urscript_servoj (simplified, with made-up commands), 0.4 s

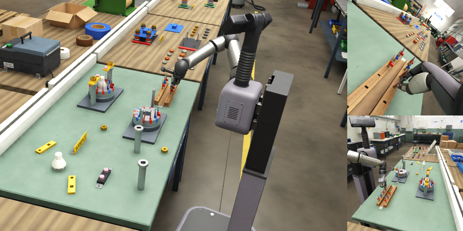R joints 139 53 32 125 -108 -85 148, 453 -263 72, 22 4 -97, 18 -98 0, 0, tips 12 32 105, 13 47 106, 6 37 62, -9 34 55. Torso joints 721. Base. Camera -157 1504 1000, 27 -82 -51, -92 -37 11
servoj([2.4327, 0.9279, 0.5664, 2.1835, -1.8916, -1.4811, 2.5763])
rq_move(255)
set_thumb([0.012, 0.032, 0.105])
set_index([0.013, 0.047, 0.106])
set_middle([0.006, 0.037, 0.062])
set_ring([-0.009, 0.034, 0.055])
set_torso([0.721])
set_base([0.000, 0.000, 0.0000])

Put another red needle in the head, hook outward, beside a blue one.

servoj([2.4675, 0.9331, 0.5735, 2.1840, -1.8641, -1.4986, 2.5501])
set_thumb([0.012, 0.034, 0.104])
set_index([0.013, 0.044, 0.105])
set_middle([0.006, 0.037, 0.061])
